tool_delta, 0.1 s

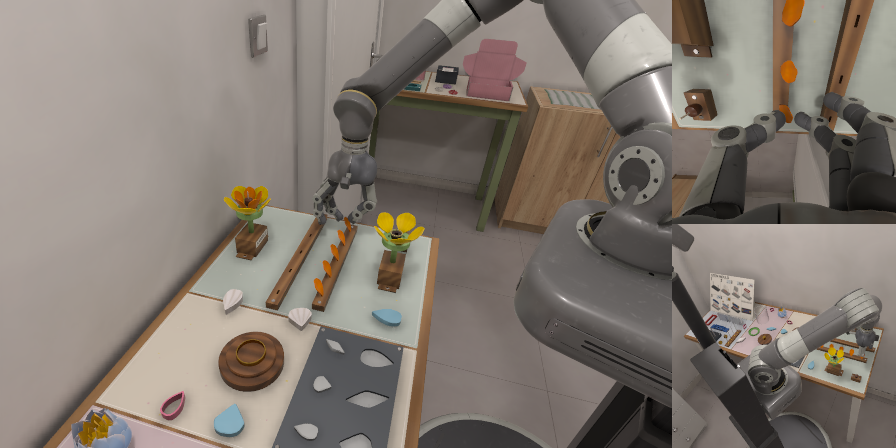R 57 537 823, 0 100 0, -96 0 27, 11, tips 0 -10 175, 30 60 178, 0 25 178, -30 60 178. Camera 602, 3 57 82, 100 -5 0

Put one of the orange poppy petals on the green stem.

R500498504500500500501t500500500i500500500m500500500r500500500
